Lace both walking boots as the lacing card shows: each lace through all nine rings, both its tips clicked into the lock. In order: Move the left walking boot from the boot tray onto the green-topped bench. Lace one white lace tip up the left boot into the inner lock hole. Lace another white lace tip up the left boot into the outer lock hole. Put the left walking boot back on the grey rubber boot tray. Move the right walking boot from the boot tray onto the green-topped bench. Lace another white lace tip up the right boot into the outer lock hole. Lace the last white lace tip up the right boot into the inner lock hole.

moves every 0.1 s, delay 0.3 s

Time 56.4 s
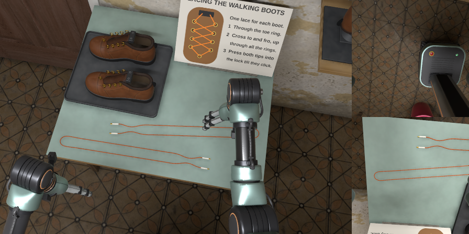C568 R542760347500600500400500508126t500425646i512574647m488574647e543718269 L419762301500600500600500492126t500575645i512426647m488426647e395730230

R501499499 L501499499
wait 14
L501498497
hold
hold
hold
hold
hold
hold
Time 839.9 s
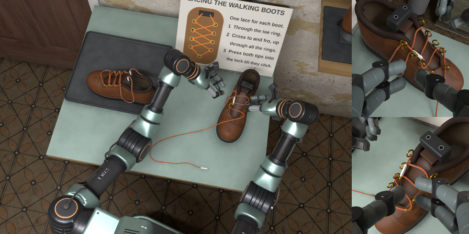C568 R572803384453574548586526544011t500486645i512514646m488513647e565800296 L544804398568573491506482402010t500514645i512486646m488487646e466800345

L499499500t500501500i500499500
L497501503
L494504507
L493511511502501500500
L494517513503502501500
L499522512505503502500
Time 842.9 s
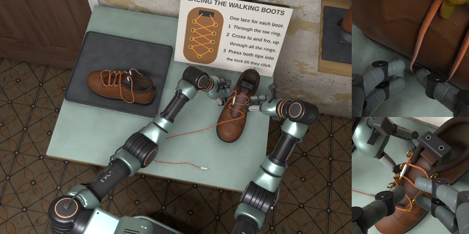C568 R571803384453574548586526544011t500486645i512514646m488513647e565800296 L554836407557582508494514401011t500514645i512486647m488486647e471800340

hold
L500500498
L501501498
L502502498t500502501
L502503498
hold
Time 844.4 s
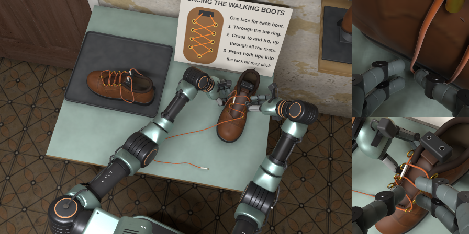C568 R571803384453574548586526544011t500486645i512514646m488513647e565800296 L555837407557582508494514401010t500513645i512486647m488486647e471800341

L501499498t500495500i500506500m500506500
Lt500494500i500506500m500506500
Lt500494500i500506500m500506500
L497498499t500494500i500506500m500506500
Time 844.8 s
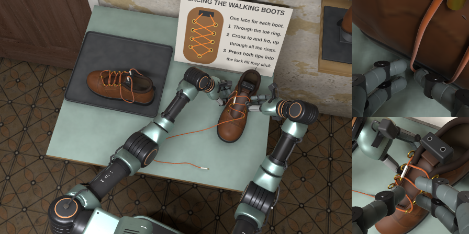C568 R571803384453574548586526544011t500486645i512514646m488513647e565800296 L555837407557582508494514401006t500512646i512489647m488489647e471799341

L494497500t500494499i500507499m500506499
L491495502t500496498i500504498m500503498
L489493504t500492496i500507497m500506497
L490493503t500492496i500507497m500507497
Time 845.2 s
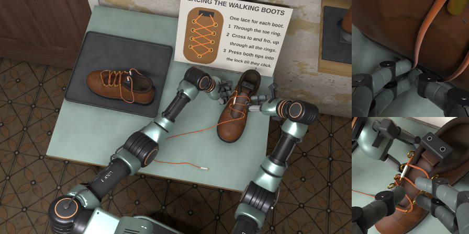C568 R572803384453574548586526544011t500486645i512514646m488513647e565800296 L555837407557582508494514401000t500506646i512493648m488495647e471799341

L493494502
hold
L498498499t500492497i500506497
hold
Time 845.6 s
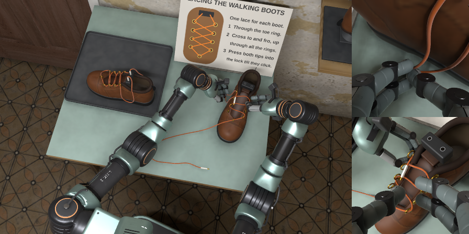C568 R572803384453574548586526544011t500486645i512514646m488513647e565800296 L552835409557582508494514401000t500504646i512496647m488497647e470800342

hold
Li500507497
Rt500491503i500509503m500509502
Rt500472506i500528505m500528505
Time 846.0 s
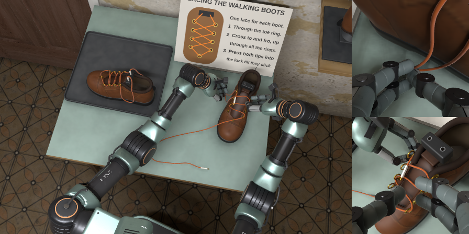C568 R572803384453574548586526544011t500486645i512514646m488513647e565800296 L551835409557582508494514401000t500503646i512496647m488497647e470800342

Rt500453503i500547503m500546503
Rt500453498i500549497m500546498
Rt500465494i500535495m500535495
Rt500483495m500520495
Rt500492498
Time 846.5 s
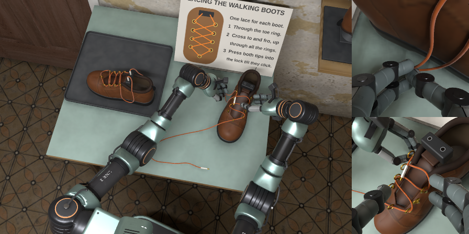C568 R572803384453574548586526544062t500460651i512539652m488538652e565800296 L551835409557582508494514401000t500503646i512496647m488497647e470800342

Rt500497499
hold
R499499498t500504500i500497500m500496500 L498498499t500492496m500507497
R500498494501500500500t500512500i500489500m500488500 L496496500
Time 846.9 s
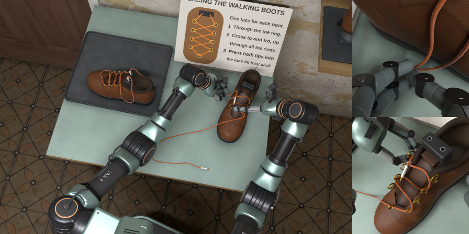C568 R572803384453574548586526544126t500426646i512573647m488573647e565800296 L551835409557582508494514401000t500503646i512496647m488497647e470800342

R502497488502501501500t500512500m500488500 L494493502
R505495479504502502500t500510499i500490499m500489499 L490488504
R507494472506502503500t500507499i500491499m500489499 L487482506
R507495470507503504500t500506500i500490500m500488500 L487477507m500508497
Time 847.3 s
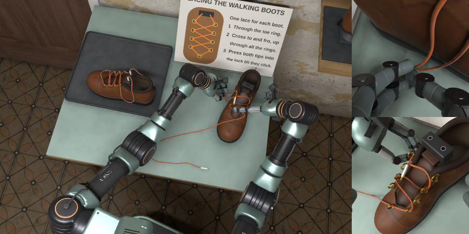C568 R572803382453573549586526544116t500433646i512566648m488565647e566803294 L551834409557582508494514401000t500503646i512496647m488497647e469800342

R504497473507504505500t500505500i500489500m500487500 L488473506t500491496
R496503484507508507500t500506500i500488500m500487495 L491469505
R488510497508512510500t500507500i500489496m500488491 L494465504
R480515507510515515500t500508500i500489491m500486485 L499464502501500500500
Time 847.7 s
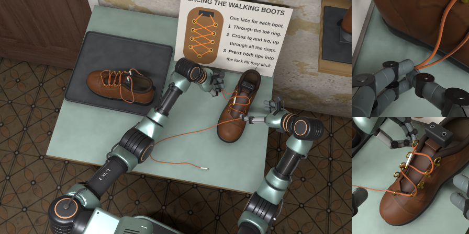C568 R574801372452567557587526543093t500442646i512554647m488551646e571814284 L547827413557582508494514401000t500503646i512496647m488497647e467797345

R475517510511518519500t500509499i500487485m500488489 L502464501501499499500
R475513506512519521500t500509495i500489488m500489493 L506466497502499499500
R477508501513519522500t500510491i500490493m500490498 L509468495502499498500
R481502495513518523500t500510488i500490497m500487499 L512470492502499498500
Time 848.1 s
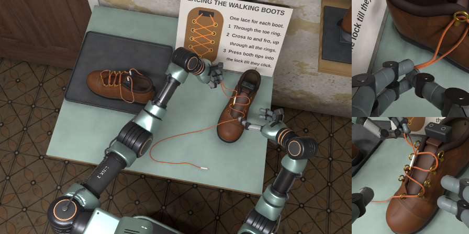C568 R569806372455550574589535530068t500451646i512538641m488533635e566830274 L545813415557581509495515401000t500503646i512496647m488497647e467787347

R484498490513516523500t500511488i500489499m500488500 L513472491502498498500
R489496490510512518500t500509493i500487500m500495500 L512475491
R493497492507508512500t500507497i500495500m500496500 L511476491502499499500
R497497496504504506500t500506499i500495500 L508476491
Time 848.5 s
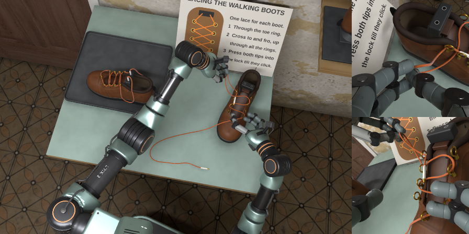C568 R560808373466522591580558516041t500464635i512525631m488520631e553845260 L550800413559580512497517402000t500503646i512496647m488497647e470781346

R499499498t500505500i500497500 L506477491501500498500i500507497
Rt500508500 L505477491m500508496
Rt500507500 L505478490501499499500
Rt500506500 L504477490t500502500i500497500m500500499
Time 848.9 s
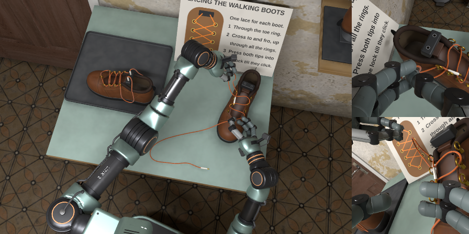C568 R558807370473508596572568514025t500474630i512516631m488515631e547848256 L554790409560579514498519402000t500502646i512499646m488497648e472776345

R499499499t500505500 L503477490t500503500m500499499
Rt500501499i500499499m500499499 L502477490500500499500i500498500
Rt500502498i500497498m500497499 L501477489
Rt500501499i500499499m500499499 L500479488t500499499i500500501m500501499
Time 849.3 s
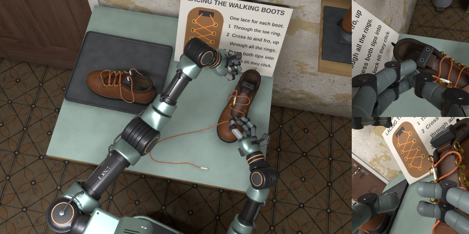C568 R558807370473508596572568514016t500481630i512514631m488514631e547848255 L556781406561578516499520402000t500504646i512497646m488496647e474771343

Rt500503499i500498499m500498499 L500483486499501499500i500501500m500502499
Rt500502501i500501501m500502501 L499488483498502499500i500501500
Rt500501501 L498493480497503499500
L497496478496503499500i500499500
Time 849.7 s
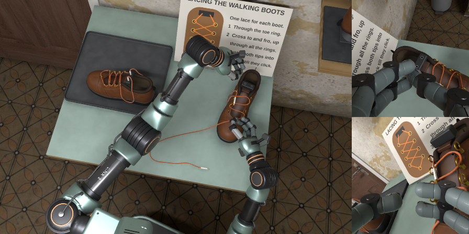C568 R558807370473508596572568514012t500483629i512513630m488512630e547848255 L557773402562577516500520402000t500504645i512497646m488495647e474769343

L496497477496504498500
Ri500501500 L496499478496505498500
L496501479495505497500
L496501480495505496500
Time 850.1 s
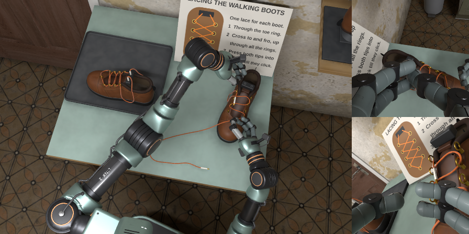C568 R558807370473508596572568514012t500485629i512513630m488514631e547848256 L556770393563577510496515401000t500504645i512497646m488496646e476774341

L495502483495504496500
L496501487497503497500
L497500491498502498500t500500499
hold
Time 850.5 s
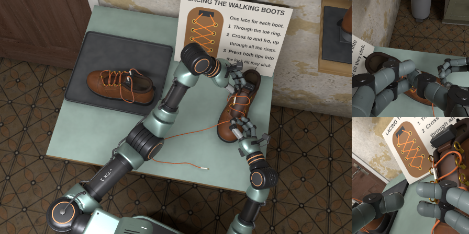C568 R558807370473508596572568514012t500485630i512514630m488514631e547848256 L555770385567574500490509401000t500504645i512497646m488496646e476781341

L499499498499501500500m500502499
Lt500498499m500503499
hold
R499498500 L498500500t500499500i500499500m500502500
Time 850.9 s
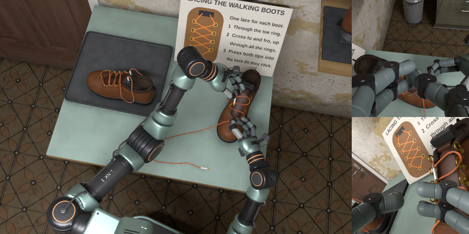C568 R558807370473508596572568514012t500485630i512514631m488514631e547848256 L554770382569572497488507401000t500505644i512497646m488496646e476783341

R499494501t500502499i500498499m500498499 L495503503t500505500i500494500m500496500
R500489502t500502500i500498500m500498500 L490508507t500516501i500483501m500485500
R502484506498500500500t500502499m500498499 L482515515t500522501i500482501m500484500
R503483511495500501500t500503498i500498499m500497499 L476521520t500518501i500481501m500481501
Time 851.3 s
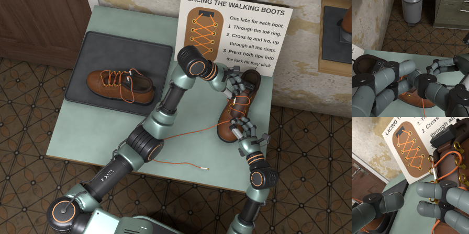C568 R558807371473508596572568514012t500485629i512514630m488514631e547848256 L554771382569573496487506401000t500505645i512497646m488496646e476783341

R504491519489501502500t500501500i500499500m500499500 L475527521498498498500t500510500
R504503524483502503500t500502499i500498499m500498499 L478531518495497496500i500493500m500493500
R504511527477503504500t500499502i500500501m500501501 L484535512491495493500
R502515527472504504500t500499501 L489539507488493490500
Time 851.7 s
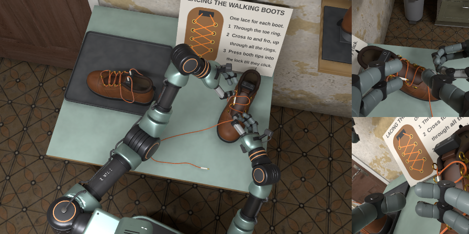C568 R560801374473513595571569511007t500488628i512512630m488511630e550844265 L547778389569573496488506401031t500526646i512478647m488479647e470790344

R499514524467505504500 L492543503485491488500t500499500i500501500
R496511518465507504500 L493541501485491487500i500501500
R493504510464509503500 L494541500486491487500
R491501503465509502500 L494536500487492489500
